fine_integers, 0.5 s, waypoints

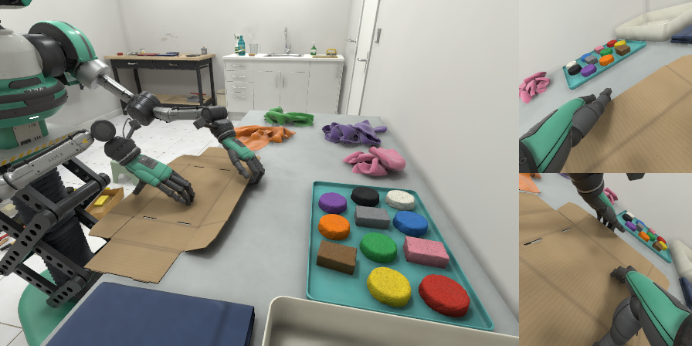R 496 -63 827, -6 10 -99, 99 11 -5, 96, tips 15 -30 112, 21 123 112, 4 127 110, -13 125 109, -29 119 90. L 676 47 827, -3 -29 -96, -98 20 -3, 0, tips 64 -96 79, 23 -80 105, 4 -85 111, -13 -78 106, -32 -69 92. Base. Camera 879 -609 1228, -18 86 -47, 98 21 0
49570,-6321,82711,-20305,-22523,-469,9600,1496,-3049,11243,2113,12344,11222,353,12668,11006,-1266,12470,10949,-2919,11939,9004,67604,4714,82672,18358,-22672,3102,0,6394,-9574,7930,2257,-8046,10547,445,-8455,11103,-1331,-7823,10594,-3189,-6905,9154,0,0,0

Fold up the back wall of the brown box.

49422,-6430,81280,-20101,-22355,-221,9600,1502,-3058,11240,2071,12366,11216,455,12163,11638,-1268,12470,10952,-2953,12021,8874,66719,4826,83828,18360,-22705,3192,0,6394,-9571,7931,2357,-7947,10349,442,-8455,11098,-1330,-7844,10570,-3185,-6948,9224,12,29,11
